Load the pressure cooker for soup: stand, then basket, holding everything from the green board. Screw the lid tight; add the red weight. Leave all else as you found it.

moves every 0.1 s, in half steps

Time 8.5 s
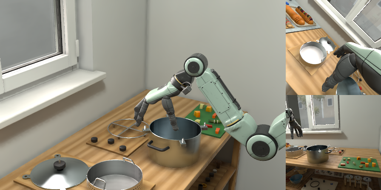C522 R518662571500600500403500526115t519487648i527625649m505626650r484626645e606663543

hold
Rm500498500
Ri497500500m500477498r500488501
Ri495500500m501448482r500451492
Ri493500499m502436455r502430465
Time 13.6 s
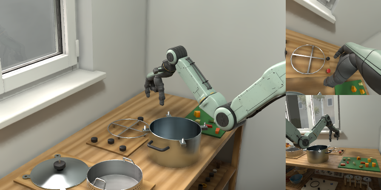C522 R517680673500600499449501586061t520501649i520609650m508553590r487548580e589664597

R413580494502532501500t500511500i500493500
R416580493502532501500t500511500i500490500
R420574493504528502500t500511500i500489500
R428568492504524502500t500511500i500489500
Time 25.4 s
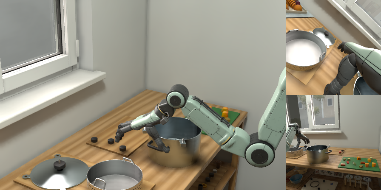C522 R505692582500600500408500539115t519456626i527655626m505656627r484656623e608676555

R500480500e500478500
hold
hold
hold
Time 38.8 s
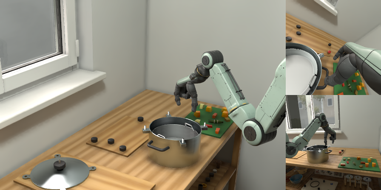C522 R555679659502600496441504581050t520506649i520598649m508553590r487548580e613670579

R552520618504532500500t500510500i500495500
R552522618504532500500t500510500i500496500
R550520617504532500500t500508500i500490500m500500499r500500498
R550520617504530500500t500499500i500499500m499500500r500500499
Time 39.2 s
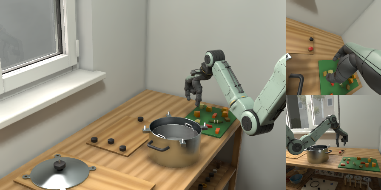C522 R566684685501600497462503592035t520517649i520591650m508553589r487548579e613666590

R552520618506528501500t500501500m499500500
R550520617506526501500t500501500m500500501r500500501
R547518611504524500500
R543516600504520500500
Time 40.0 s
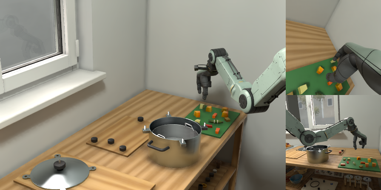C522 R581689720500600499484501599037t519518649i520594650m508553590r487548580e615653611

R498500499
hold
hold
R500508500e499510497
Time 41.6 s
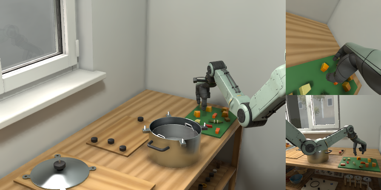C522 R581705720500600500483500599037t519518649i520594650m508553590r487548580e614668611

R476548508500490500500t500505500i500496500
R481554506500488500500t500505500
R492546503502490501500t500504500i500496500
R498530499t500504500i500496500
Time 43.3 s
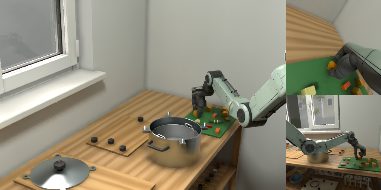C522 R577717721500600500475500597014t520534649i520580650m508553589r487548579e614668611

R499496497m500500496r500500496
R497478492t501510498i501490498m500500496r500500497
R493456483500498500500m500500496r500500497
R480440456500496500500m500500496r500500497
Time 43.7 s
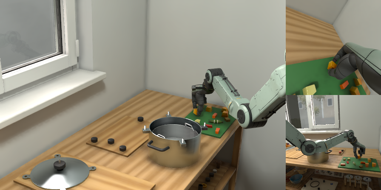C522 R577712719500600500474500597012t519535648i520579650m508552584r487549574e614669610

R467436427500494500500m500500496r500501497
R460440406498492499500m500500496r500501497
R455444394498492499500
R451448390498490499500m500500497r500501497
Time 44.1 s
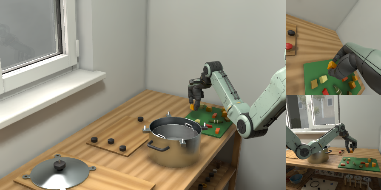C522 R568698700500600501470499595012t519535649i520579650m508552579r487550571e612676599

R450454387498488499500
R449458384496488500500m500501498
R450458383496488500500r500502498
R450460383498486499500
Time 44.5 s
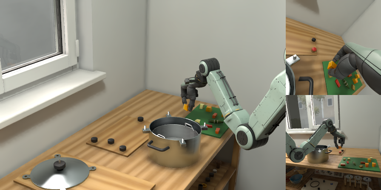C522 R557688675500600501462499592012t519535649i520579650m508553576r487551568e610681588

R448464382498486499500
R448466382496488500500
R447470379496488500500
R447484379496486498500
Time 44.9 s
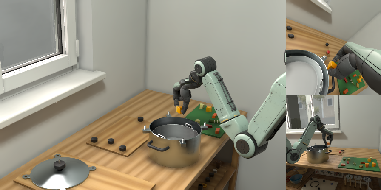C522 R546681649500600501453499588012t519535649i520579650m508553576r487552567e606683578

R447496379498486499500
R451516385497490501500
R454538396497490501500
R464564417498490499500
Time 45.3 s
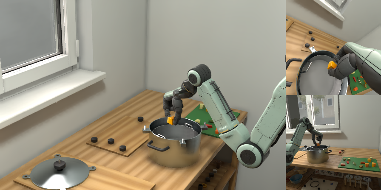C522 R535684624500600501446499584012t519535649i520579650m508553576r487552567e607686566

R472588436498492499500
R483598462497494501500
R492600480
R497578492499498502500
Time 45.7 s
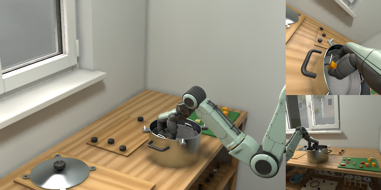C522 R531704614501600500442500581012t519535649i520579650m508553576r487552567e618690557

R501550498
R502524501
hold
hold
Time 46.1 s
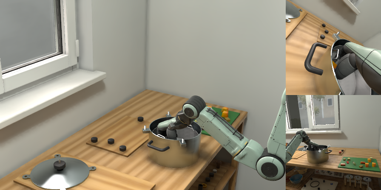C522 R531711614500600500441500581012t519535649i520579650m508553576r487552567e621690555

R500502500t502508498i501492498
Rt501503499i501497499
R500502500t499500500i500501500
Rt499500500
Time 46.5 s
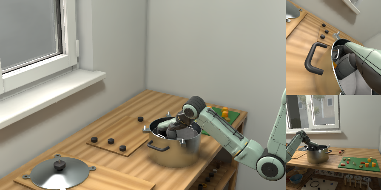C522 R531711614500600500441500581014t519534649i520581650m508553576r487552567e621690555

Rt500499500
R500494500i500501500
R500472500t500498500i499502500
R501446503500498500500t500493500i499506500m500499503r500499502
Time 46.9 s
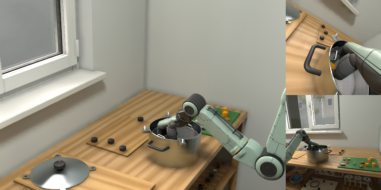C522 R531707614500600500441500581017t519532649i520582650m508553576r487552567e620690556

R504422509500496500500t500490500i499508500m500499507r500498506
R511408519500494500500t501489500i500510500m500500507r500499507
R520410539498492499500t500492500m500500507r500499506
R535422560498490499500i500503500m500500506r500499506
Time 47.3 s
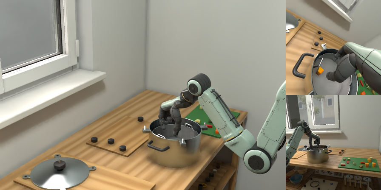C522 R535688620500600500437500578033t519520649i520593650m508552585r487550575e612688562

R546442582500486500500t500498500m500500505r500498505
R554462597501484498500r500498504
R559480604501486498500r500499502
R561496605500486500500m500500501
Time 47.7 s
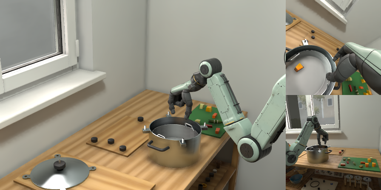C522 R547681641500600500429500570035t519519649i519593650m508553589r487548579e610685575

R561506605500484500500
R561512609500482500500
R561520609500482500500
R562528608503484499500
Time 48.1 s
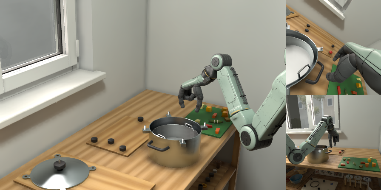C522 R561684666500600499419501559034t519519649i519593650m508552589r487548579e614681589

R560540602503486499500
R557552596502488501500
R545562579502490501500
R532572557503492499500
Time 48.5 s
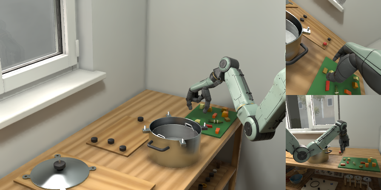C522 R572696685500600499414500551035t519519649i519593650m508552589r487548579e620677599

R517564533503494499500
R505546512
R501524503
R501510498
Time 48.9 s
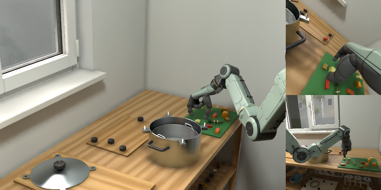C522 R574705688500600500413500550035t519519649i519593650m508552590r487548579e621677599

hold
R498500499
hold
hold
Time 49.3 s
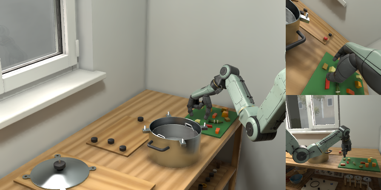C522 R574705688500600500413500550035t519519649i519593650m508552590r487548579e621677599

R487522495500494500500t500503500i500496500
R475544492500488500500t500505500i500494500
R479552492500488500500t500505500i500494500
R488544496500492500500t500505500i500494500
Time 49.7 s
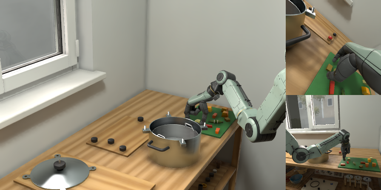C522 R570714687500600500410500543027t520524649i519587650m508552589r487548579e620678598

R496528498500496500500t500504500i501494500
R500512500t500504500i501494500
R502504501t500504500i501494500
Rt500505500i500494500
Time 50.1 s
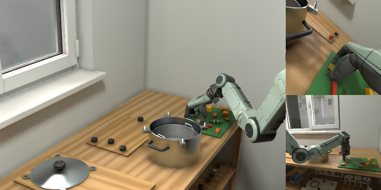C522 R570717687500600500409500542019t520529649i521581650m508552589r487548579e620678598

Rt500505500i500494500
Rt500505500i501494500
Rt500505500i501493500
Rt500505500i501493500
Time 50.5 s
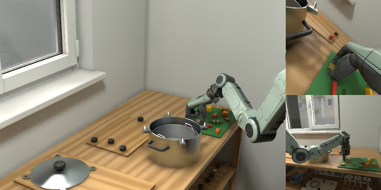C522 R570716687500600500409500542012t520533649i521575651m508552590r487548579e621678598

Rt500503499i500495498
Rt500507498i501492497m500500497r500500498
Rt501511497i502489496m500499496r500500496
Ri502490497
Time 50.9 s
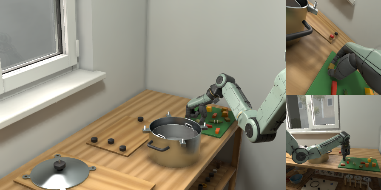C522 R570717687500600500409500542010t519534649i521574650m508552587r487548577e621678598

Rt501512497i501489497m500500496r500500496
Ri501489497m500500496r500500497
R500496500t501511497m500500496r500500497
R499476497m500500496r500501497
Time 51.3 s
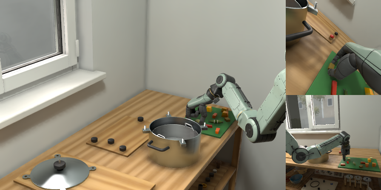C522 R570716687500600500409500542010t519534649i521574650m508552582r487548573e621678598

R498448495
R491420482500504500500m500500496r500501497
R484404465500506500500
R476406441500506500500m500501497r500501497
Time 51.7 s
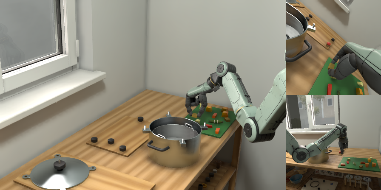C522 R568698681500600501411500545010t519534648i521574650m508552578r487550569e619678598

R467418418498508499500
R460434401498508499500
R455450390497508501500t502511498m500501499r499502499
R452466382497510501500
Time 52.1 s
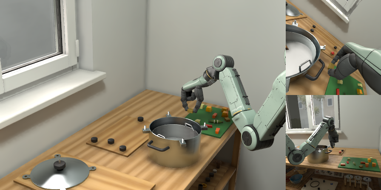C522 R559684659500600501414499551011t520534649i521574650m508554576r486551567e616681589

R451478381498510499500
R451490379498510499500
R451500381497510501500
R454518387497508501500
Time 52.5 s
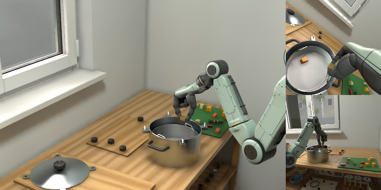C522 R548683633500600501419499558011t520534649i521574650m508554576r486552567e614686574

R460534397498506499500
R466554416498506499500
R474572437499506502500
R484590461499504502500
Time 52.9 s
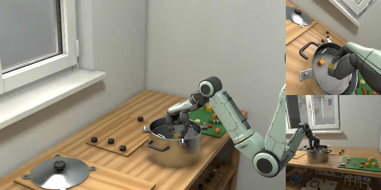C522 R541696616500600501422500562011t520534649i521574650m508554576r486552567e620690559

R493594478499502502500
R497576492
R500548500
R501522503
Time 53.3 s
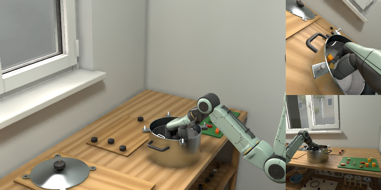C522 R541710614500600500422500562011t520534649i521574650m508554576r486552567e628691552

hold
hold
hold
R500500500t501505499i501494499
R500502500t500501500i500499500
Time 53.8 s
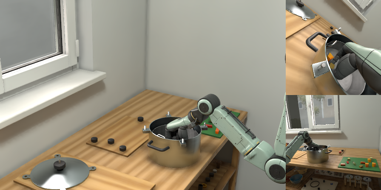C522 R541711614500600500422500562012t520534649i521575651m508554576r486552567e629691552

Rt500499500i500501500
hold
Rt500499500i500501500
R500494500t500499500
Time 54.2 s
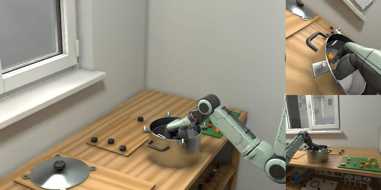C522 R541711614500600500422500562014t520532649i521576651m508554576r486552567e629691552

R500474500t500495499i499505499m500500501r500500501
R500452500t500493500i499509499m500500502r500498505
R503424504504498502500t500491500i499511500m500498508r501497508
R508404506509496505500t500495500i499508500m500500507r501497508
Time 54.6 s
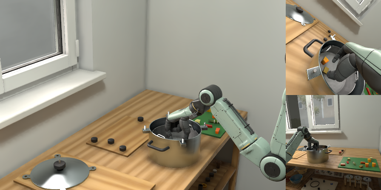C522 R541698615498600503421497562026t520524649i520586650m508553581r486549573e625691555

R520402514512494506500t500498500m499500507r500499506
R528412525513492509500m499500507r500499505
R540430540512492506500t500501500m500498505
R551446555511492505500m500500504
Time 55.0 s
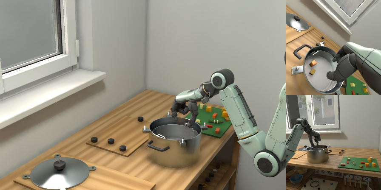C522 R548680622492599512418486556028t520524649i519589650m508552588r487548579e622690560

R561468565509490505500
R566486569510490503500
R568502573506490501500
R568514575503488499500
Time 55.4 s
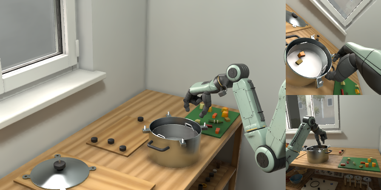C522 R563678638488598517414482548028t520524649i519589650m508553590r487548580e624690565

R570524578500488496500
R575532583499488493500
R576538585495488493500
R576542585489488490500
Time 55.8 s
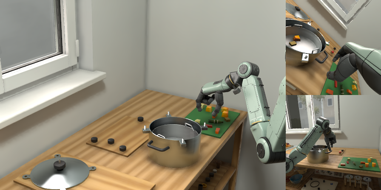C522 R580685656491599512409487540028t520524649i519589650m508553590r487548580e627688575

R574546584488490487500
R570550583488490489500
R563556575488490489500
R554560561491492491500
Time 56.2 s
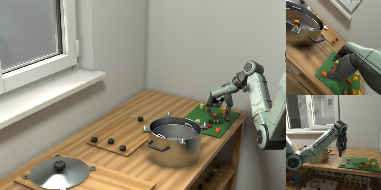C522 R595697673498600502406497533028t520524649i519589650m508553590r487548580e630682591

R537554541495496493500
R519540521
R505524507501500498500
hold
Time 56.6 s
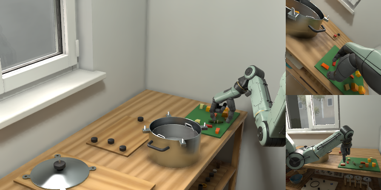C522 R599705677500600499405500531028t520524649i519589650m508553590r487548580e632681594

R500502500
hold
hold
R486522493t500503500i500496500
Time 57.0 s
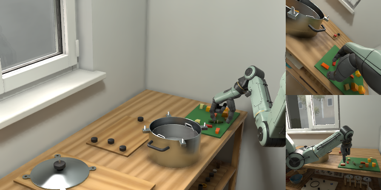C522 R599705677500600500405500532028t520524649i519589650m508553590r487548580e632681594

R476544486t500505500i501495500
R481552488i501495500
R494544495t500504500i501495500
R498528499500502500500t500504500i500495500
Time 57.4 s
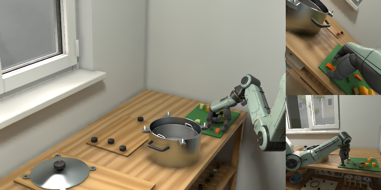C522 R596716675500600500405500532019t520530649i521583650m508553590r487548580e631683589

R500514500t500504500i500495500
Rt500504500i500495500
Rt499504500i500495500
Rt499504500i500495500
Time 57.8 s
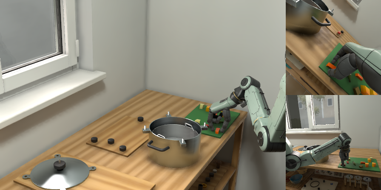C522 R595717675500600500405500532012t519534649i521577650m508553590r487548580e631683588

Rt500504500i501494500
Rt500504500i501494500
Rt500504500i501494500
Rt500505500i500494500
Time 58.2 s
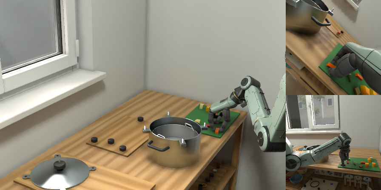C522 R595717675500600500405500532005t519538649i521572651m508553590r487548580e631683588

Rt500502499i500497499
Rt501505498i501494497m500500498r500500499
Rt501509497i502490496m500499496r500500496
Rt501510497
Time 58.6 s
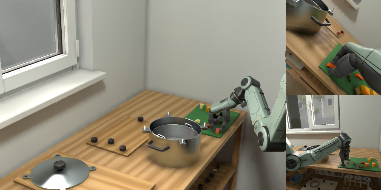C522 R596717675500600500405500532003t519539648i522570650m508552587r487548577e631683588

Rm500500496r500500496
Rm500500496r500500497
Rm500500496r500500497
R498496499m500500496r500501497
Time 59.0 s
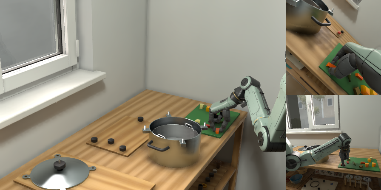C522 R596717675500600500405500532003t519539648i522570650m508552582r487548573e631683588

R498474499500502500500m500500496r500501497
R495446497500504500500
R482420486500508500500m500500497r500501497
R466404474500512500500
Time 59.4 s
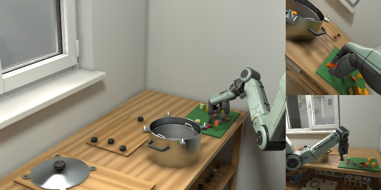C522 R593703673500600500407500537003t519539648i522570650m508553578r487550569e630683590

R445406459500516500500t502509498m500501497r500501498
R427418445498520499500
R413438433498522499500r500502499
R404454429499524502500
